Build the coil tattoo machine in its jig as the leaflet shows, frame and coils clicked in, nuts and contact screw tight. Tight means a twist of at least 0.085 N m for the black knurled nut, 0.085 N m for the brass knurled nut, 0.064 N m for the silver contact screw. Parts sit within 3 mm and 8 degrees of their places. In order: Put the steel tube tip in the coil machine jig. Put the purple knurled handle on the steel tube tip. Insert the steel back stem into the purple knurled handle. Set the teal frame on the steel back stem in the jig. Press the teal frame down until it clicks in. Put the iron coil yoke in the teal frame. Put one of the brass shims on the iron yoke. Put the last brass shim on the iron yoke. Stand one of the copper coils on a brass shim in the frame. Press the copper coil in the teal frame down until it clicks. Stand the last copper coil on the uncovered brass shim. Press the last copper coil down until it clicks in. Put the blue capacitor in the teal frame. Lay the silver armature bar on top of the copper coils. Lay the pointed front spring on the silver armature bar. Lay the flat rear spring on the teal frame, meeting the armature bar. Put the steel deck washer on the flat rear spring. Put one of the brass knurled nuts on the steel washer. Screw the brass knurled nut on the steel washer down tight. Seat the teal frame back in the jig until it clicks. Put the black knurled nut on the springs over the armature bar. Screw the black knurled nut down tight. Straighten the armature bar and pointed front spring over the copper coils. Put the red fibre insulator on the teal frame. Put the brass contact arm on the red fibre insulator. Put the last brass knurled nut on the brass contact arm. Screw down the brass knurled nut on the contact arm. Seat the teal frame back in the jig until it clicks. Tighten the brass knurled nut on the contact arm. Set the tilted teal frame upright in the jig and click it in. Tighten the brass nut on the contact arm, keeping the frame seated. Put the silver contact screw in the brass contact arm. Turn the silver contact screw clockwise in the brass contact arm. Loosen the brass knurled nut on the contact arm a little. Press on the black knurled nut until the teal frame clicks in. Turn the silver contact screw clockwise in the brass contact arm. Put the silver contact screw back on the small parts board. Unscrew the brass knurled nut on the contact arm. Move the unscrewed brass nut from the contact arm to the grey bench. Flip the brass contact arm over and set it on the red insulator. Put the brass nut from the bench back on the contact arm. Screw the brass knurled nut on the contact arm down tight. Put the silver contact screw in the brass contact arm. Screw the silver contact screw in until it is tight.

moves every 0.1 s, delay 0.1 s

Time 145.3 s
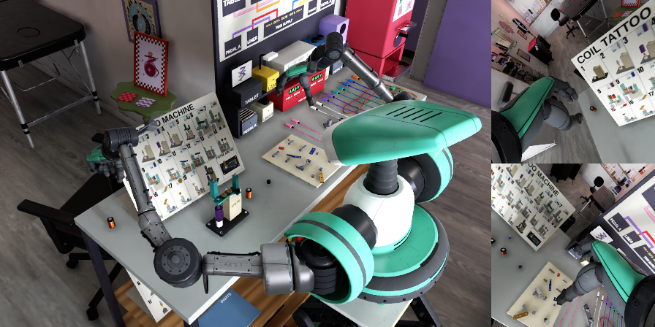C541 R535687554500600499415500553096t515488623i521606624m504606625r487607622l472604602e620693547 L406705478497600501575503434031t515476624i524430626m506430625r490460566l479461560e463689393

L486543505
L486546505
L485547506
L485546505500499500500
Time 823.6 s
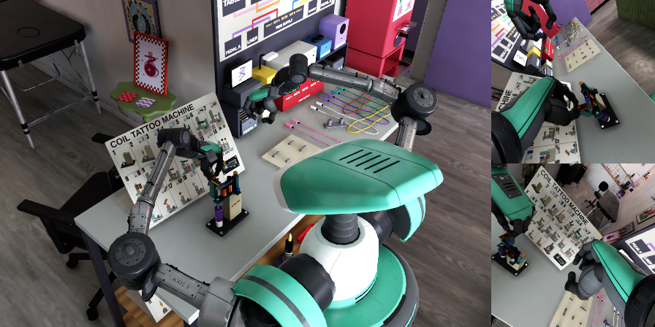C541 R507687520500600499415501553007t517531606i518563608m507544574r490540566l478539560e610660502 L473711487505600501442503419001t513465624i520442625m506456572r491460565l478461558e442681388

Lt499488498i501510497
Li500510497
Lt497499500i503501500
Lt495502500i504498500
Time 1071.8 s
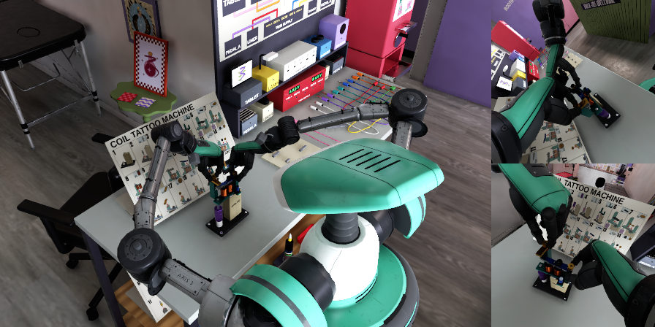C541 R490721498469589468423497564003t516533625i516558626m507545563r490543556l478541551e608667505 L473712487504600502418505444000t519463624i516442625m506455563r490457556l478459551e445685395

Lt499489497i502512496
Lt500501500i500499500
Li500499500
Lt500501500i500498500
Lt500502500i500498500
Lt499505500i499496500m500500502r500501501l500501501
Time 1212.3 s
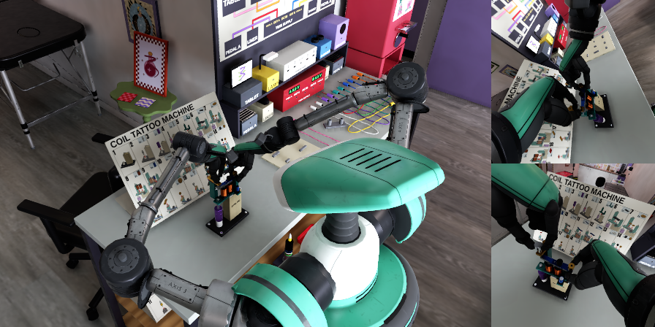C541 R490722498470590467423497564003t516534624i516559626m507545563r490543556l478542551e600641495 L477709483502600502465503406004t515467624i516441626m506454563r489457556l478458551e440679382

hold
L500500499
hold
hold
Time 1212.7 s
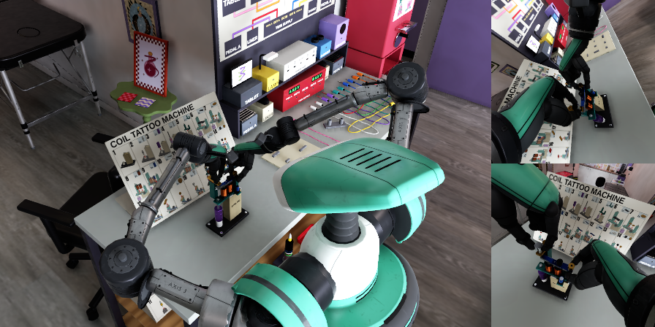C541 R490722498470590467423497564003t516534625i516559626m507545563r490543556l478542551e600641495 L477710483502600502465503406004t515467624i516441626m506454563r489457556l478458551e440679382

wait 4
L500500499
L500501499
hold
hold
hold
L500500500
L500499500
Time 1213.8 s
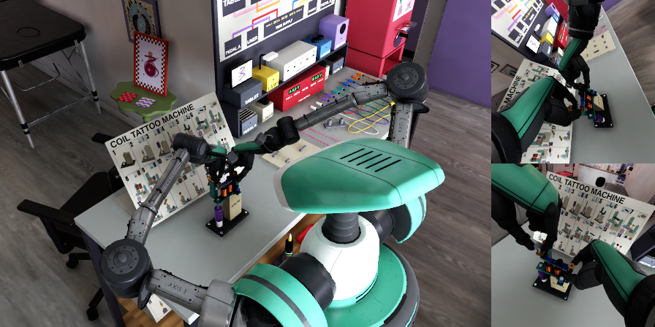C541 R490722498470590467423497564003t516534624i516559626m507545563r490543556l478542551e600641495 L477710483502600502465503406004t515467624i516441626m506454563r489457556l478458551e440679382

hold
L500498500
hold
L500497499
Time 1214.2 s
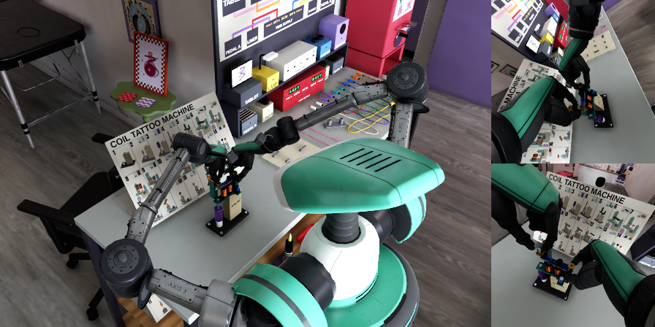C541 R490722498470590467423497564003t516534624i516559626m507545563r490543556l478542551e600641495 L477710483502600502465503406004t515467624i516441626m506454563r489457556l478458551e440679382

hold
hold
hold
L501500500500509500500
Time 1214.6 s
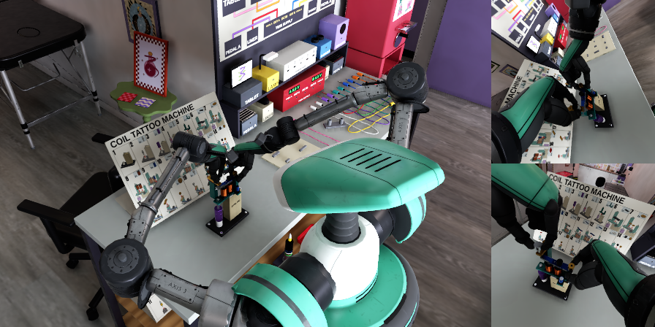C541 R490722498470590467423497564003t516534625i516559626m507545563r490543556l478542551e600641495 L477709483502600502465503406004t515467624i516441626m506454563r489457556l478458551e440679382

L501501500500516500500e501505504
L500501500500513500500
hold
hold
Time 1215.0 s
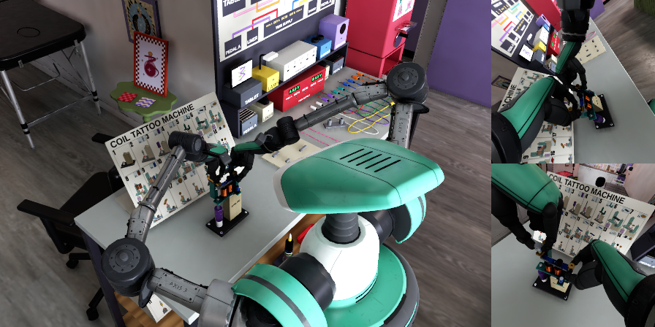C541 R490722498470590467423497564003t516534625i516558626m507545563r490543556l478542551e600641495 L477710483502600502452503412004t515467624i516441626m506454563r489457556l478458551e440680384

hold
L500499499500508500500
L500499499500516500500
L500500500500520500500
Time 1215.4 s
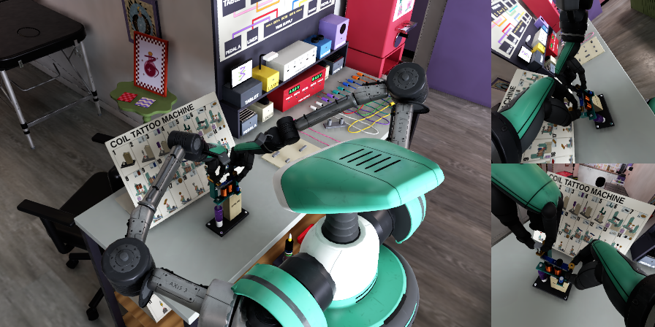C541 R490722498470590467423497564003t516534624i516559626m507545563r490543556l478542551e600641495 L477709483502600502448503414004t515467624i516441626m506454563r489457556l478458551e440680384

L501500500500520500500
L501500499500520500500
L501499499500520500500
L500500499500520500500
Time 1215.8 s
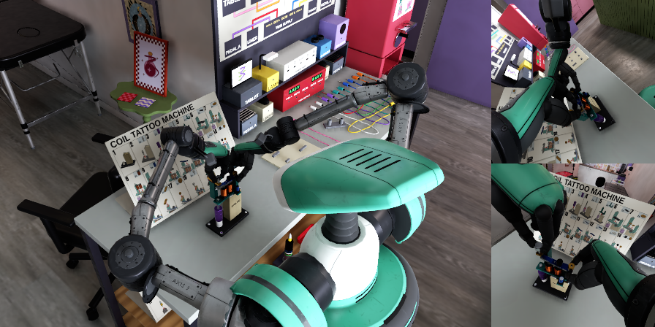C541 R490722498470590467423497564003t516534624i516559626m507545563r490543556l478542551e600641495 L478709483503600501427503432004t515467624i516441626m506454563r489457556l478458551e442683389

L500500500500520500500
L500500500500520500500e510497517
L501500499500518501500
L500499499500512501500
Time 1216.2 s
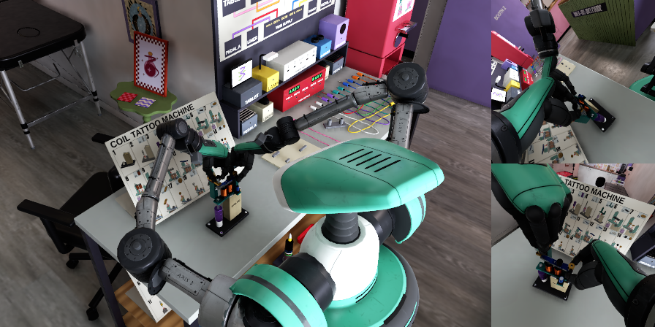C541 R490722498470590468423497564003t516534625i516559626m507545563r490543556l478542551e600641495 L478709483503600501409503458004t515467624i516441626m506454563r489457556l478458551e447684397

hold
hold
hold
hold
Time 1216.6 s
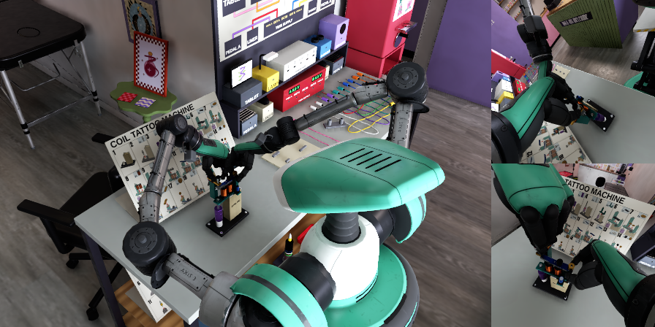C541 R490722498470590467423497564003t516534625i516559626m507545563r490543556l478542551e599641495 L478709483503600500406503465004t515467624i516441626m506454563r489457556l478458551e448684398

hold
L500499500
L500498499
hold
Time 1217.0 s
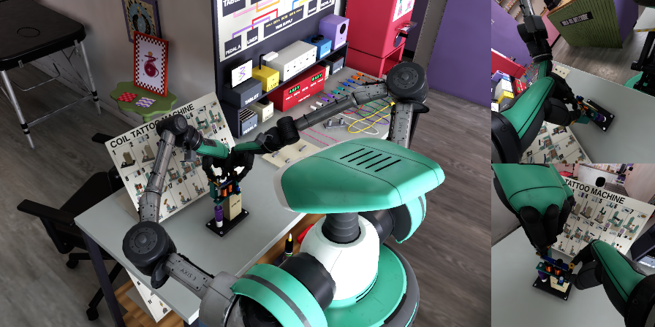C541 R490722498470590467423497564003t516534625i516559626m507545563r490543556l478542551e600641495 L477709483503600500406502465004t515467624i516441626m506454563r489457556l478458551e448683398

L500498499
hold
hold
hold
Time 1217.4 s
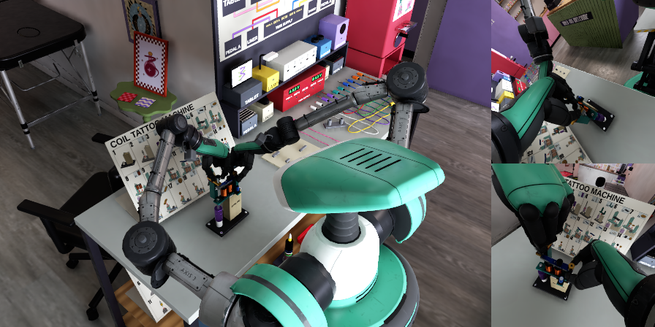C541 R490722498470590467423497564003t516534625i516559626m507545563r490543556l478542551e600641495 L477709483503600500406502465004t515467624i516441626m506454563r489457556l478458551e448683398

L501499500500493500500t502487496i501510497
L501499500500485500500
L500499499500481500500
L499499499500481499500
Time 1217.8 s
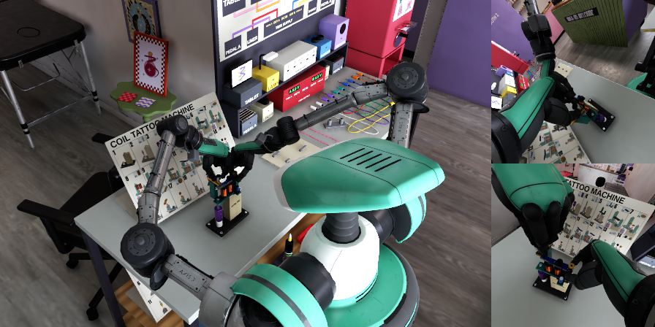C541 R490722498470590467423497564003t516534625i517559626m507545563r490543556l478542551e600641495 L478709483502600500410502456004t515466624i516441626m506454563r489457556l478458551e446683396

L500498500500481499500i502512496
L500498500500481500500e492494484
L500498499500481500500
L500499499500481500500
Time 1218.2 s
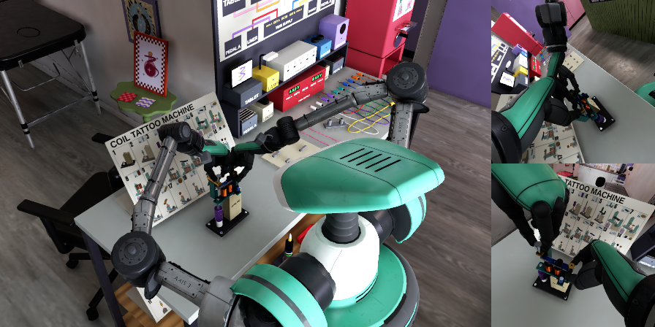C541 R490722498470590467423497564003t516534625i517559626m507545563r490543556l478542551e600641495 L478708483503600501425502434004t515466624i516441626m506454563r489457556l478458551e443683390

L500498500501481500500
L500499500501481500500
L500498499500481500500
L500499499500482500500
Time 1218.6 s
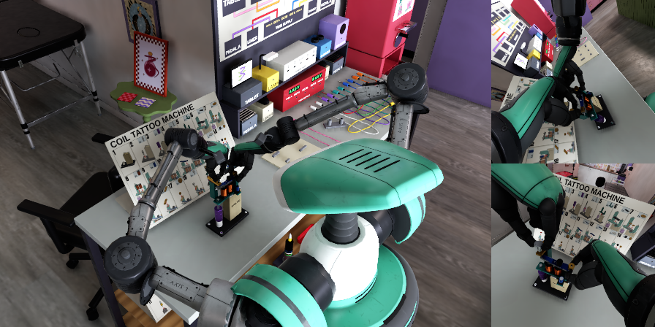C541 R490722498470590467423497564003t516534624i516559626m507545563r490543556l478542551e600642495 L477708483502600502445503416004t515466624i516441626m506454563r489457556l478458551e441680385

L500499499500489500500
L500499500
L500499500500499500500
hold
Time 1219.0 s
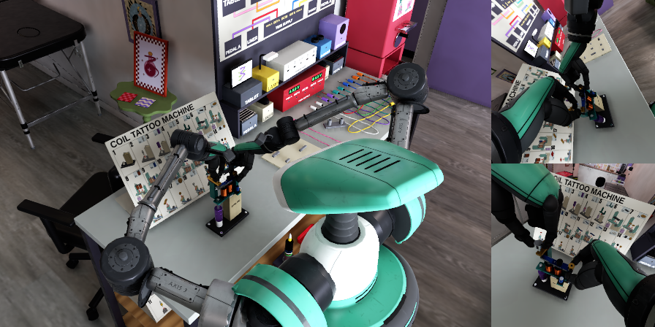C541 R490722498470590467423497564003t516534625i516559626m507545563r490543556l478542551e600642495 L477708483502600502460503408004t515466624i516441626m506454563r489457556l478458551e440678383

hold
L500500499
hold
hold
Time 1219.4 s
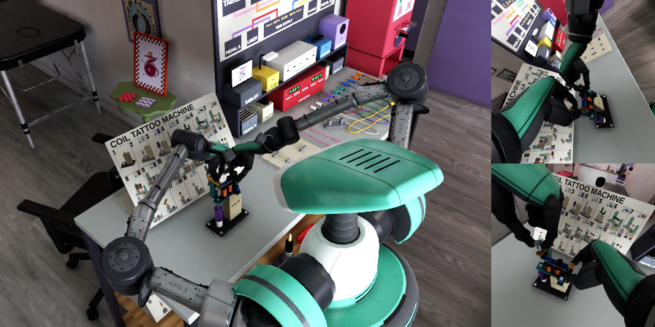C541 R490722498470590467423497564003t516534625i516559626m507545563r490543556l478542551e600642495 L477708483502600502460503408004t515466624i516441626m506454563r489457556l478458551e440678383

L500500499
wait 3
Rt505522492 L500499499
L500497499
L500496499
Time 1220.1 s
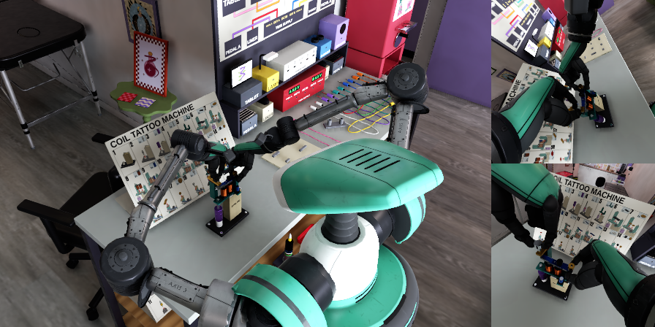C541 R490722498470590467423497564003t516534625i517559626m507545563r490543556l478542551e600642495 L477708483502600502460503408004t515466624i516441626m506454563r489457556l478458551e440678383

L501496499
L501496499
L500496500
L500497500
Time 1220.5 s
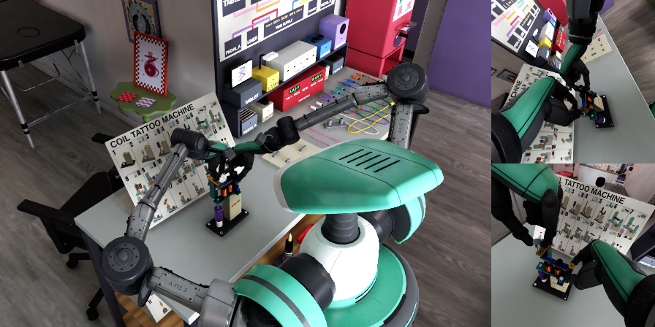C541 R490722498470590467423497564003t517534625i517559626m507545563r490543556l478542551e600642495 L477706483502600502460503408004t515466624i516441626m506454563r489457556l478458551e440678383

hold
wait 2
Lt501488496
hold
hold
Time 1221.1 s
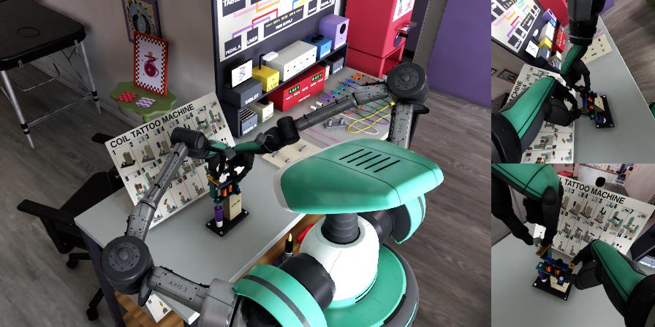C541 R490722498470590467423497564003t517534625i517559626m507545563r490543556l478542551e600642495 L478706483502600502460503408004t515466624i516441626m506454563r489457556l478458551e440677383

L500501499e500496498
L500502499e500496498
L500502499e500498499
L500502500e500502501
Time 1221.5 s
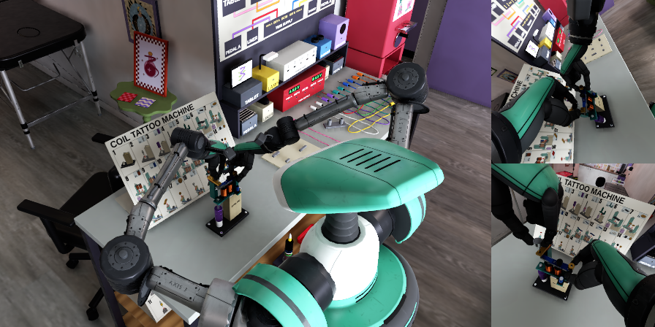C541 R490722498470590467423497564003t517534625i517559626m507545563r490543556l478542551e600641495 L477706483502600502460503408004t515466624i516441626m506454563r489457556l478458551e440676383

L499502500
hold
L500500499
hold
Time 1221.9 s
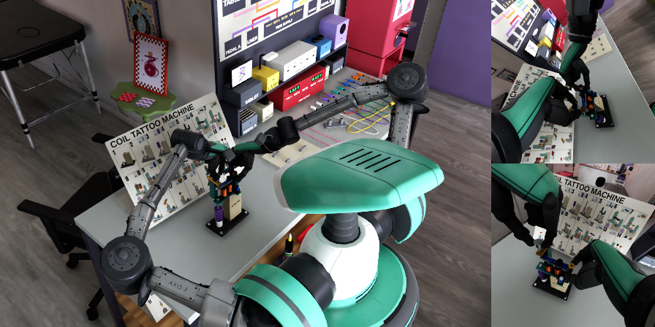C541 R490722498470590467423497564003t517534625i517559626m507545563r490543556l478542551e600641495 L477707483502600502460503408004t515466624i516441626m506454563r489457556l478458551e440677383

hold
hold
hold
L500501499
L499502499
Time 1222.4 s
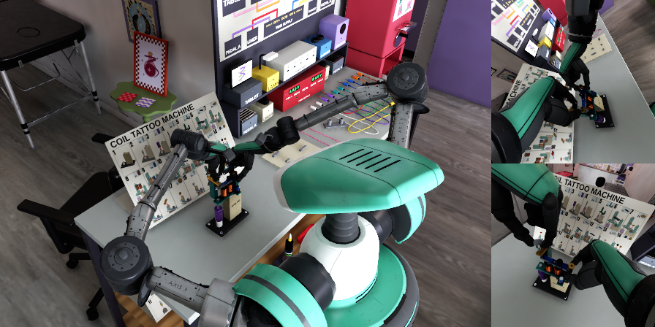C541 R490722498470590467423497564003t517534625i517559626m507545563r490543556l478542551e600641495 L477707483502600502460503408004t515466624i516441626m506454563r489457556l478458551e440677383

L499502499
hold
hold
L500500500
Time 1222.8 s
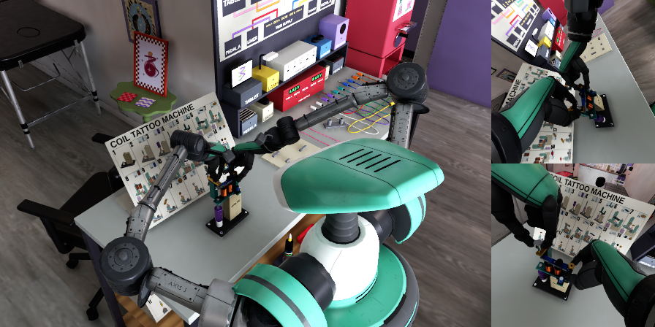C541 R490722498470590467423497564003t517534625i517559626m507545563r490543556l478542551e600641495 L477708483502600502460503408004t515466624i516441626m506454563r489457556l478458551e440677382

L500501500
hold
L500501499
hold
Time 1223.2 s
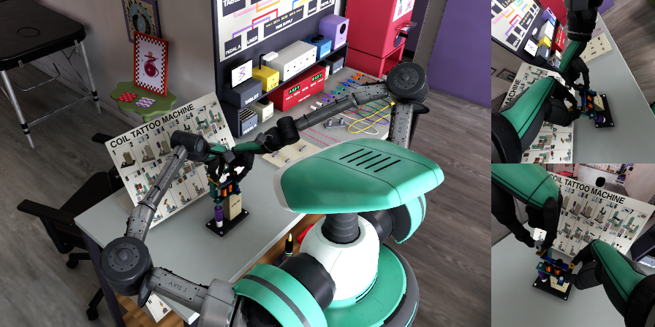C541 R490722498470590467423497564003t517534625i517559626m507545563r490543556l478542551e600641495 L477708483502600502460503408004t515466624i516441626m506454563r489457556l478458551e440678382

hold
hold
L500500499500502500500
L500500499500506500500
L501500500500509500500
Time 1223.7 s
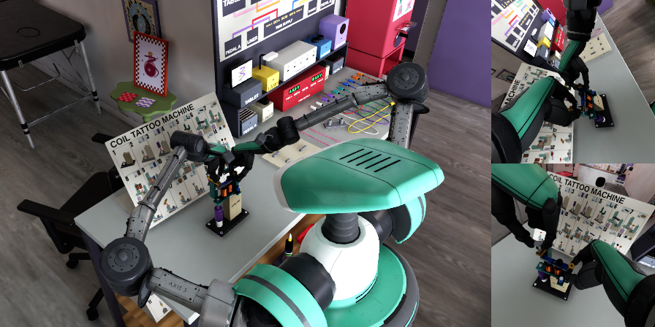C541 R490722498470590467423497564003t517534625i517559626m507545563r490543556l478542551e600641495 L477709483502600502457503410004t515466624i516441626m506454563r489457556l478458551e440678383

L500500500500510500500
L500500499500510500500
L499500499500510500500
L500500499500510500500
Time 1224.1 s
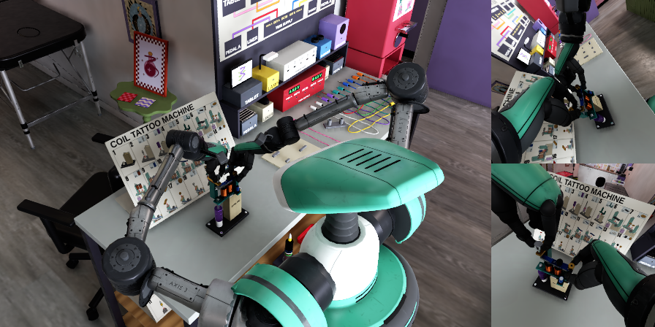C541 R490722498470590467423497564003t517534625i517559626m507545563r490543556l478542551e600641495 L477709483502600502445503417004t515466624i516441626m506454563r489457556l478458551e441680385

L500500500500510500500
L500500499500510500500
Rt504522493i504476490 L500500499500510500500
L500500499500510500500
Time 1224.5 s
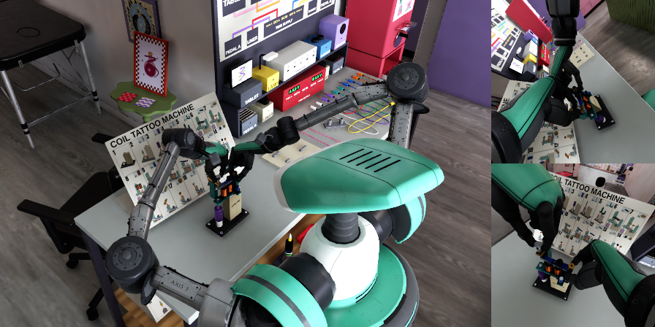C541 R490722498470590467423497564003t517534625i516558626m507545563r490543556l478542551e600641495 L477709483503600501435503424004t515466624i516441626m506454563r489457556l478458551e441682387

L500500500500510500500
L500499500500508500500
hold
hold
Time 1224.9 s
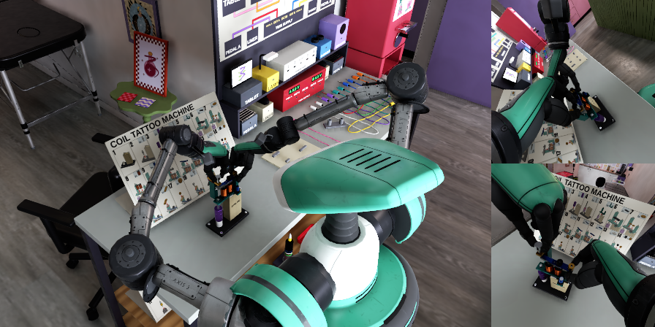C541 R490722498470590467423497564003t516533625i516558626m507545562r490543556l478542551e600641495 L477709483503600501426503433004t515466624i516441626m506454563r489457556l478458551e442683389

L500500499
hold
hold
L500500500500504501500
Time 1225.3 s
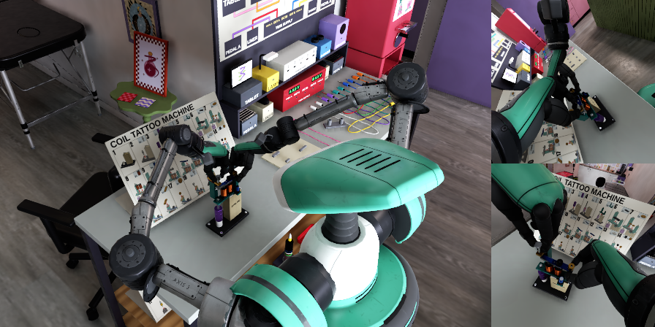C541 R490722498470590467423497564003t516533625i516558626m507545562r490543556l478542551e600641495 L477709483503600501426503433004t515466624i516441626m506454563r489457556l478458551e442683389

L500500500500507501500
L500500499500509500500
L500500499499509500500e504498507
L501499499499510500500
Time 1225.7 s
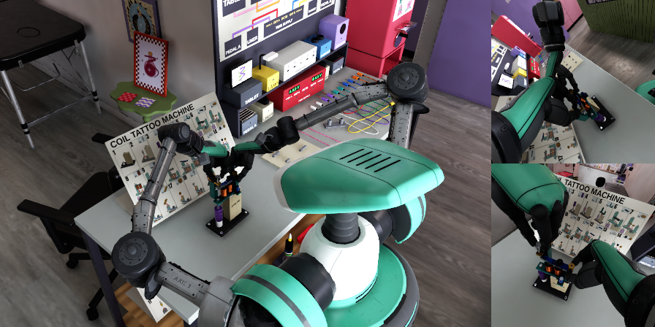C541 R490722498470590467423497564003t516533625i516558626m507545562r490543556l478542551e600641495 L477709483503600501420503440004t515466624i516441626m506454563r489457556l478458551e443684391

L500499500500510500500
L500500500500510500500
Rt503522492 L500500500500509500500
L500499499500509500500
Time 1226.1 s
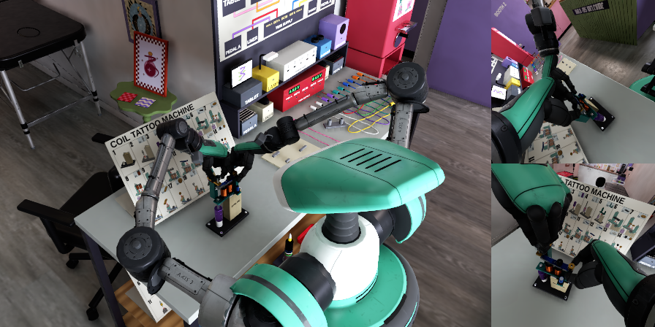C541 R490722498470590467423497564003t516533625i516558626m507545562r490543556l478542551e600641495 L477709483503600500413502452004t515466624i516441626m506454563r489457556l478458551e445683394

L500500499500509500500
L500500500500510500500
L500500500500509500500
L500499499500506500500
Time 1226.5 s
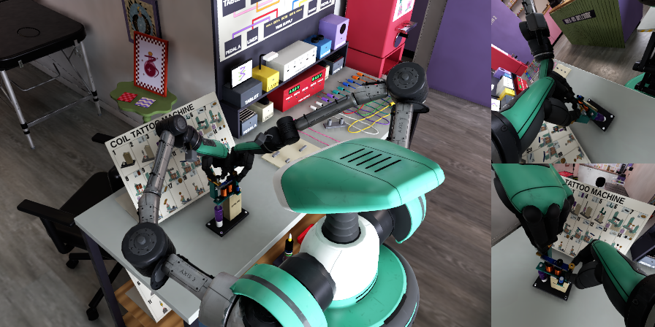C541 R490722498470590467423497564003t516534625i516558626m507545562r490543556l478542551e600641495 L477709483503600500406503465004t515466624i516441626m506454563r489457556l478458551e448684399

L500499499
hold
hold
hold
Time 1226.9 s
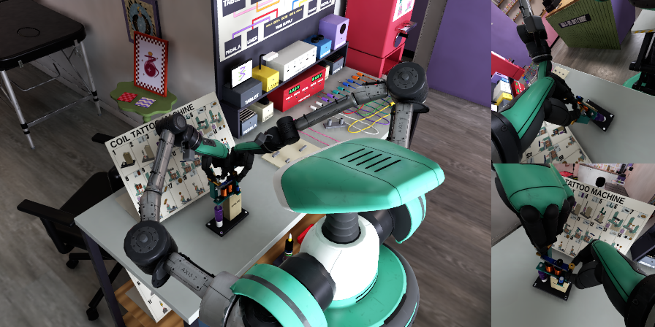C541 R490722498470590467423497564003t516534625i516558626m507545562r490543556l478542551e600641495 L477709483503600500406503467004t515466624i516441626m506454563r489457556l478458551e448684399

hold
L500499500
hold
hold
hold
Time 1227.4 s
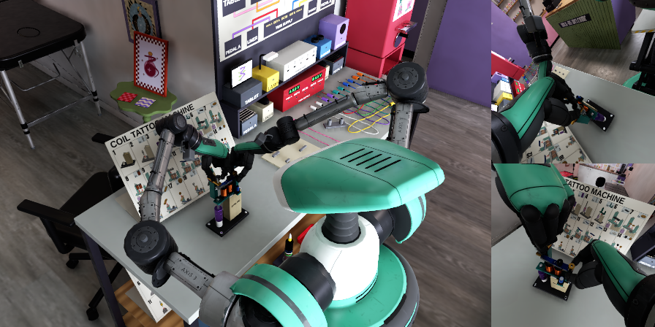C541 R490722498470590467423497564003t516534625i516558626m507545562r490543556l478542551e600641495 L477709483503600500406503467004t515466624i516441626m506454563r489457556l478458551e448684399

hold
L500500500
hold
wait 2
L500500500
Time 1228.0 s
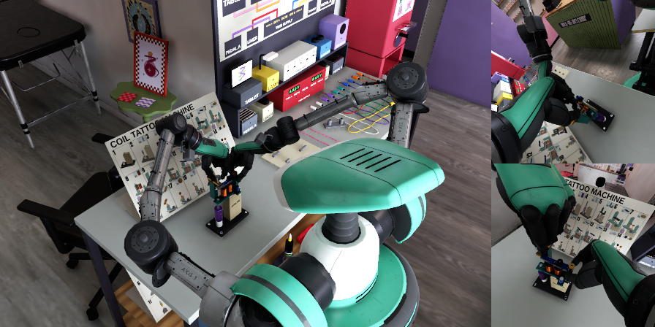C541 R490722498470590467423497564003t516534625i516558626m507545562r490543556l478542551e600641495 L477709483503600500406503467004t515466624i516441626m506454563r489457556l478458551e448684399

hold
hold
L500500499
hold
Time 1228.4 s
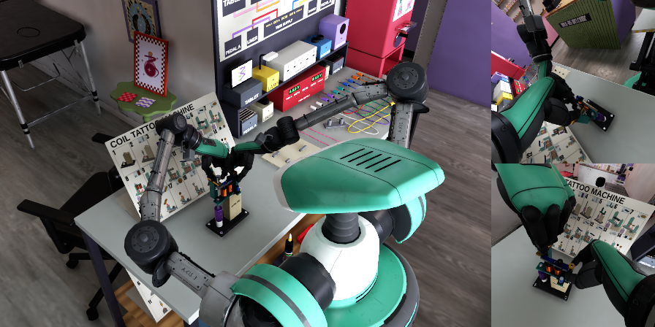C541 R490722498470590467423497564003t516534625i516558626m507545562r490543556l478542551e600641495 L477709483503600500406503467004t515466624i516441626m506454563r489457556l478458551e448684399

hold
L500501500
hold
hold
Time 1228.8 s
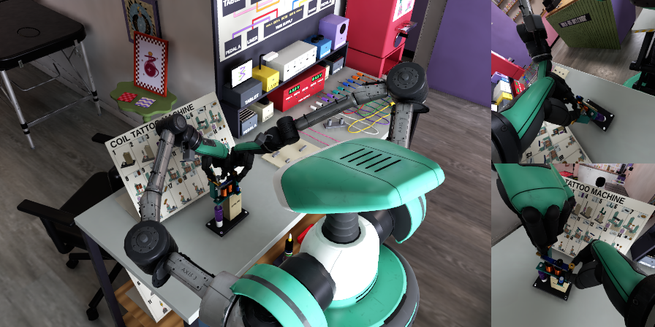C541 R490722498470590467423497564003t516534625i516558626m507545562r490543556l478542551e600641495 L477710483503600500406503467004t515466624i516441626m506454563r489457556l478458551e448684399

Lt501489497i502513496
hold
hold
hold
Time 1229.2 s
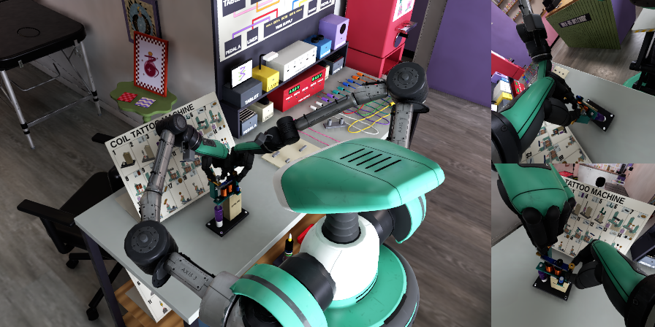C541 R490722498470590467423497564003t516534625i516558626m507545562r490543556l478542551e600641495 L477710483503600500406503467004t515467624i516441626m506454563r489457556l478458551e448684399

L500499499
L500498499
hold
L500498500
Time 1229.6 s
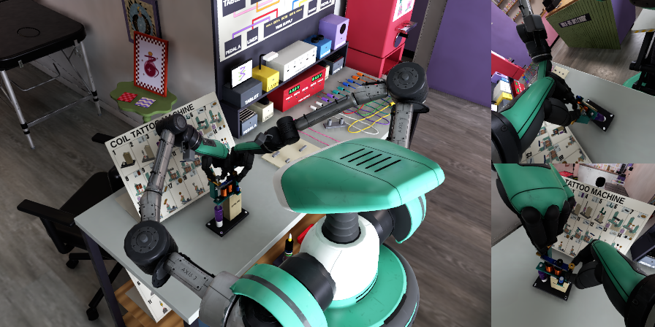C541 R490722498470590467423497564003t516534625i516558626m507545562r490543556l478542551e600641495 L477709483503600500406503467004t514467624i516441626m506454563r489457556l478458551e448684399

L500498500
hold
L500498500
hold
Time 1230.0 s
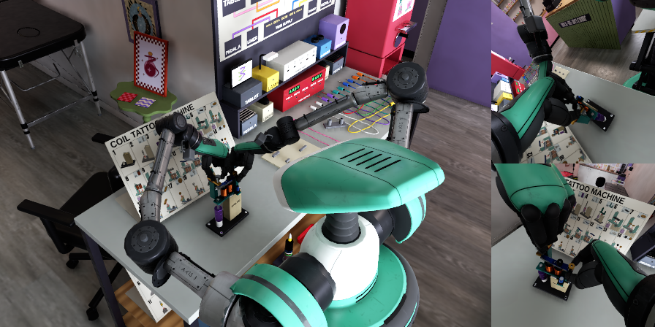C541 R490722498470590467423497564003t516534625i516558626m507545562r490543556l478542551e600641495 L477709483503600500406503467004t514467624i516441626m506454563r489457556l478458551e448684399

hold
hold
L500499499500492500500
L500499499500484500500e490497485
